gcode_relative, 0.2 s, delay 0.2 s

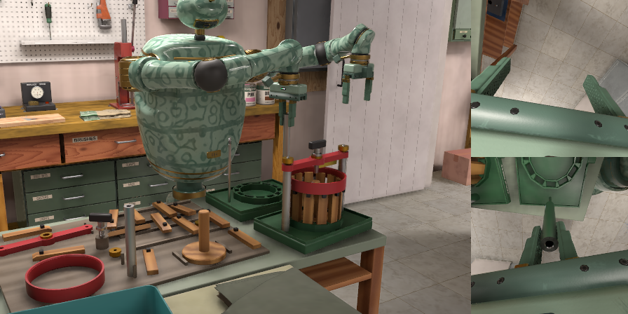R 394 105 255, 1 -1 -100, -98 -17 -1, 22. L 407 434 301, 0 0 -100, 0 100 0, 110. Base. Camera 1511 -1032 570, -74 62 -26, 64 77 1

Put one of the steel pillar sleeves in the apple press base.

T1 G91 G1 X-0.6 Y-0.7 Z-23.9 A0.0 B0.0 C0.0 S0.0
